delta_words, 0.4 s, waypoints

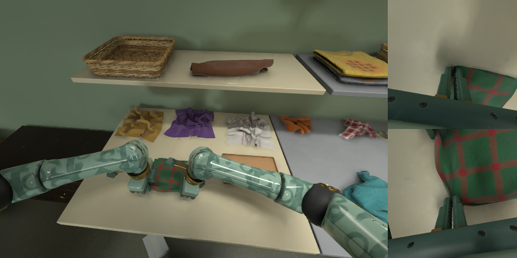R -43 569 235, -35 94 3, 9 0 100, 5. L -174 571 247, 1 100 0, 10 -1 100, 8. Base. Head 6 46. Camera 1406, 0 72 70, 100 0 0

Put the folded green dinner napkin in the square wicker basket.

R right 1 down 1 away 7 tipaway 0 open 2 L left 1 down 2 away 6 tipaway 0 close 1 B500500500
